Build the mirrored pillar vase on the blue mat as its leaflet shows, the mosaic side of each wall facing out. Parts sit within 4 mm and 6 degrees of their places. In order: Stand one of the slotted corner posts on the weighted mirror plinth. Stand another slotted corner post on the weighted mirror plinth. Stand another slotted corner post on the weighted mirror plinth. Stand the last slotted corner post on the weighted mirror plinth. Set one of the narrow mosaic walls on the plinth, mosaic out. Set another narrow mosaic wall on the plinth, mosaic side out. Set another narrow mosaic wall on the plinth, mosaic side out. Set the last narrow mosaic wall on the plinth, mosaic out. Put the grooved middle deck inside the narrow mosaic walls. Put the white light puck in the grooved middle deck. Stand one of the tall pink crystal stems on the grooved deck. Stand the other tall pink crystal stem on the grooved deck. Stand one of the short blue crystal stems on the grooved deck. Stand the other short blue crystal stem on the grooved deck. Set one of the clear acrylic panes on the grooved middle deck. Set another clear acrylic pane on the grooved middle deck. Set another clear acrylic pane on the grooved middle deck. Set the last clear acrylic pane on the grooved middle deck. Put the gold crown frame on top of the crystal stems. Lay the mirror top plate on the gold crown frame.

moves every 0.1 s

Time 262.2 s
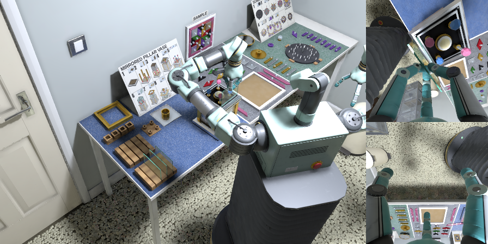C546 R708765556500600500402500478142t500418647i571541647m429541647e751732507 L560759556502600507428497569000t500510646i506495646m494495646e499722523

L500505497e500509502
L499506497
L498505497
L497503496
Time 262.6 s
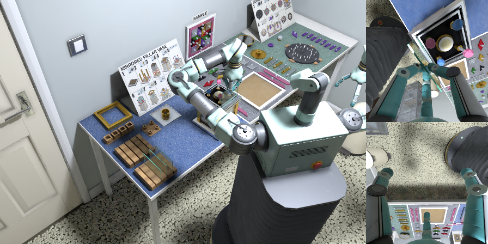C546 R708765556500600500402500478142t500418647i571541647m429541647e751732507 L560761556502600507428497569000t500510646i506495646m494495646e498725523

L497501496
hold
L499500498499500501500
L500501499498500502500
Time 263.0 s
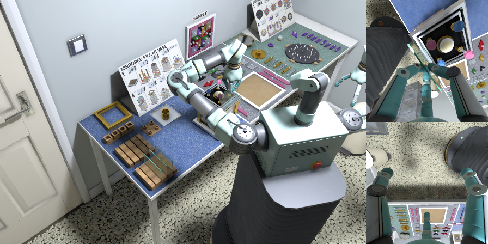C546 R708765556500600500402500478142t500418647i571541647m429541647e751732507 L559761555502600507428497569000t500510646i506495646m494495646e498725523

L502502501497500503500
L502503502497500503500
L503503502497500504500
L502503502497500503500
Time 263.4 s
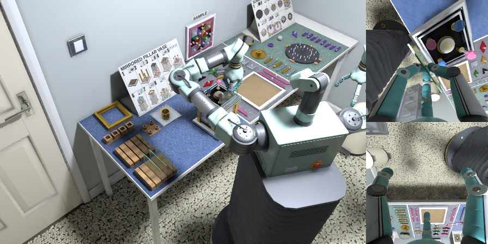C546 R708765556500600500402500478142t500418647i571541647m429541647e751732507 L560763556498600503428496570000t500510646i506495646m494495646e500724524

L502503501
L501504501498500502500
L501506500499500501500
L501508500
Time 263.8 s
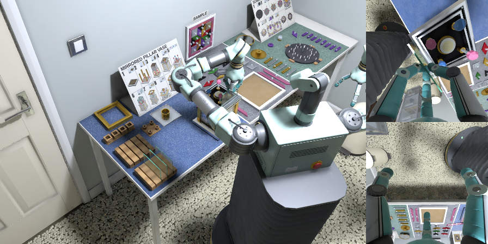C546 R708765556500600500402500479142t500418647i571541647m429541647e751732507 L560764557496600501428497570000t500510646i506495646m494495646e502724526

hold
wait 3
Lt500494497i493504496m506504496
Lt500500501i499500500m501500500
Lt500502500i501499500m499499500
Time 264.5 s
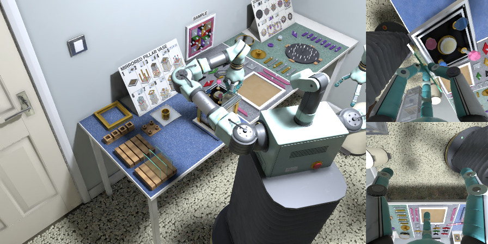C546 R708765556500600500402500478142t500418647i571541647m429541647e751732507 L561765557496600501428496570003t500511647i506495647m493495646e502725526

Lt500503500i502499500m498499500
Lt500503499i503499499m497498499
L499500499t500508500i508496500m492496500
Li508496500
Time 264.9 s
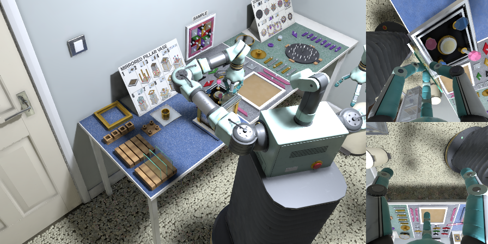C546 R708765556500600500402500478142t500418647i571541647m429541647e751732507 L561766557496600501428497570013t500516647i511492646m489492646e502725526

Lt500504500m494498501
Lt500501500
hold
L499492499i501500500m499500500
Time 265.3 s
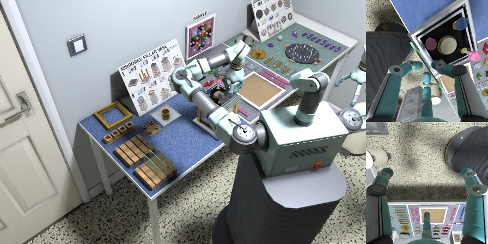C546 R708765556500600500402500478142t500418647i571541647m429541647e751732507 L561766557496600501428497570021t500519647i516490646m485491647e502725526

L499481499
L493472493500497500500
L481469484501492500500
L466474472501486499500
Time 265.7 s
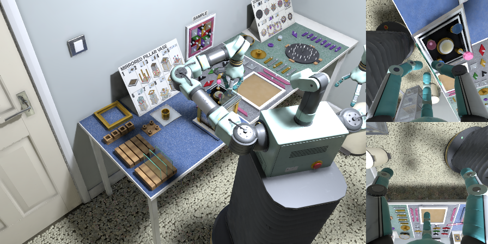C546 R708765556500600500402500478142t500418647i571541647m429541647e751732507 L558759555496600501426496567022t500519647i516490646m484491646e501720525

L453483462501480499500
L444492455501477499500
L440500452500475499500
L440507451500474499500
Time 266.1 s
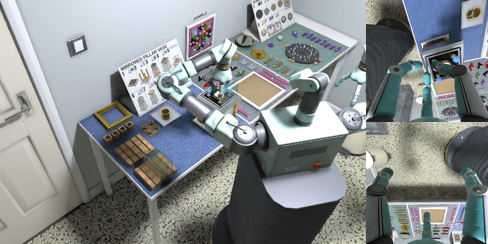C546 R707765556500600500402500478142t500418647i571541647m429541647e751732507 L542756542497600502412497548022t500519647i516490646m484491646e488720511

L441515452500473499500
L443522453500473499500
L444528455500474500500
L445532455500474500500
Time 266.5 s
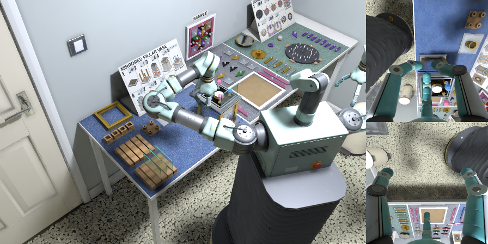C546 R708765556500600500402500478142t500418647i571541647m429541647e751732507 L525763529498600502402498521022t500519647i516490646m484491646e475727491

L445533456500474500500
L445534455500474499500
L445534456500474499500
L445534456500474500500
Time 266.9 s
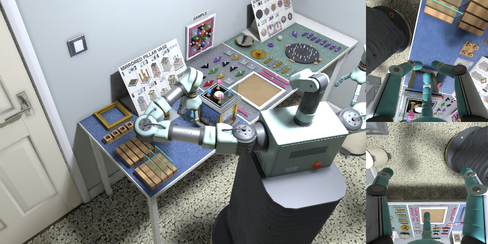C546 R707765556500600500402500478142t500418647i571541647m429541647e751732507 L508774516499600501400499494022t500519647i516490646m484491646e468734465

L446534456500474500500
L446533456500474500500
L446533455500474500500
L445533456500474500500
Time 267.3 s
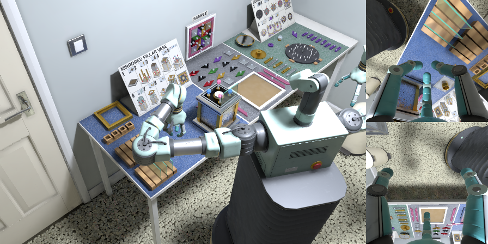C546 R707765556500600500402500478142t500418647i571541647m429541647e751732507 L492784503499600501405499468022t500519647i516490646m484491646e469735439

L445534455500474500500
L446533456500475500500
L448532457500475500500
L453528462501478500500
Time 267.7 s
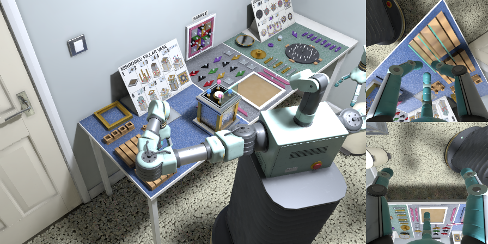C546 R707765556500600500402500478142t500418647i571541647m429541647e751732508 L476794490500600500417500444022t500519647i516490646m484491646e474731421

L461524468501481500500e512500474
L473516477501487500500
L485509486500492500500
hold
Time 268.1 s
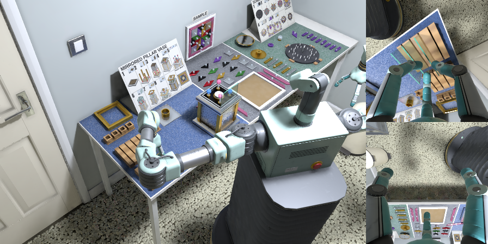C546 R707765556500600500402500479142t500418647i571541647m429541647e751732508 L467800483500600501426501433022t500519647i516490646m484491646e477731414

L498501497
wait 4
L501498500
L502498501
hold
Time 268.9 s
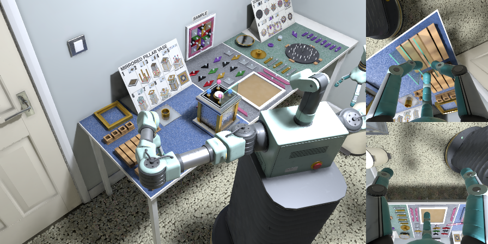C546 R707765556500600500402500478142t500418647i571541647m429541647e751732508 L467800483500600501426500432022t500519647i516490646m484491646e477731414

hold
L501499499
hold
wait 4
L500507498
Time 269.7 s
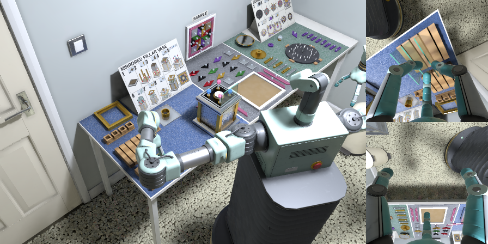C546 R707765556500600500402500478142t500418647i571541647m429541647e751732508 L467800483500600501426500432022t500519647i516490646m484491646e477731414

L500515497
L500523497
L500527498
L500526498
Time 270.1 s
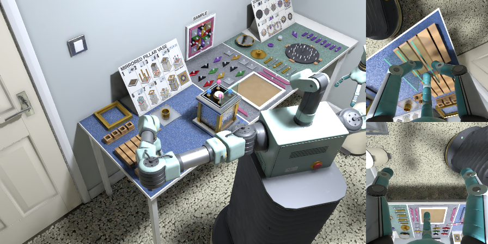C546 R707765556500600500402500478142t500418647i571541647m429541647e751732508 L467807482500600500426500432022t500519647i516490646m484491646e477732414

L500522499
L500514499
hold
hold
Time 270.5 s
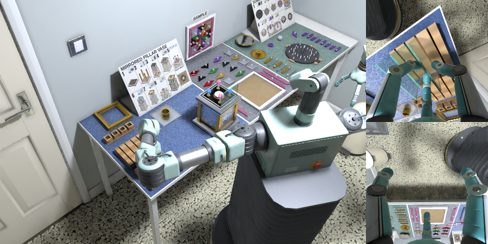C546 R707765556500600500402500478142t500418647i571541647m429541647e751732508 L467811482500600500426500432022t500519647i516490646m484491646e476733415

hold
hold
Lt500495500i497502500m503502500
Lm504502500
Lt500494500i497502500m504502500
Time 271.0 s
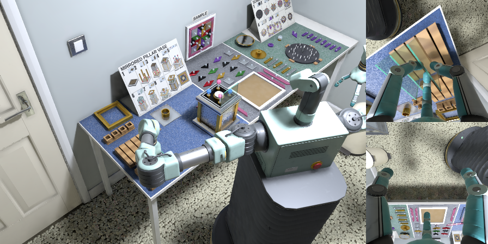C546 R707765556500600500402500478142t500418647i571541647m429541647e751732508 L467812482500600500426500432015t500515647i514492646m487492647e476733415

Lt500494500i496503500m504502500
Lt500494500m504502500
Lt500494500i496502500m504503500
Lt500499500i496502500m505503500
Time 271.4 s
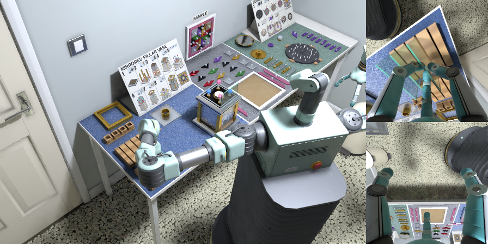C546 R707765556500600500402500478142t500418647i571541647m429541647e751732508 L467812482500600501426500432007t500510648i511493647m490494647e476733415

Lt500500499i496503500m500500499
Li495503500
Li495504499
Lt500498499i498502499m501501500
Lt500494497i494504496m506504497
